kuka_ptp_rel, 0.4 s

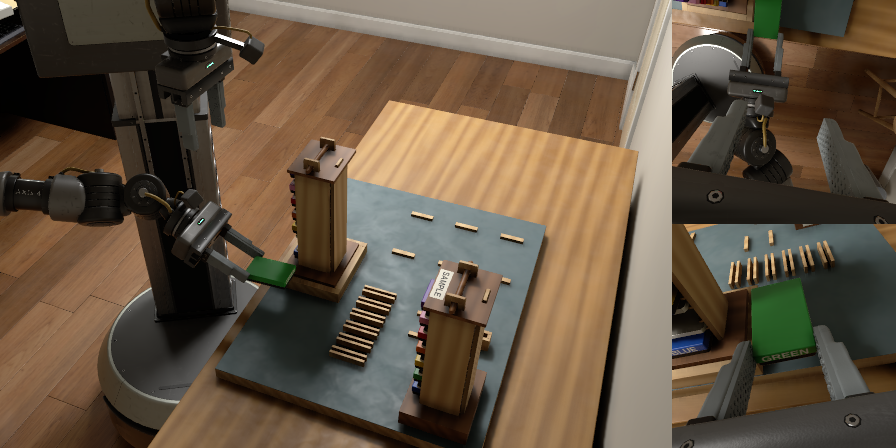R joints 48 10 -94 98 3 -37 -126, 460 173 913, 45 78 -44, 87 -50 1, 47. L joints 129 17 -112 107 -71 33 53, 482 131 1202, 0 0 -100, 82 -58 0, 57. Torso joints 815. Base. Camera 1374 190 1756, -76 11 -64, 15 99 0

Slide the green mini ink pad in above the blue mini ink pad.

R: PTP_REL {A1 -5.86, A2 0.14, A3 -4.18, A4 10.60, A5 10.71, A6 -11.08, A7 -10.51}
R: GRIP(41.2)
L: PTP_REL {A1 -0.03, A2 0.15, A3 -0.07, A4 0.00, A5 0.02, A6 -0.03, A7 -0.15}
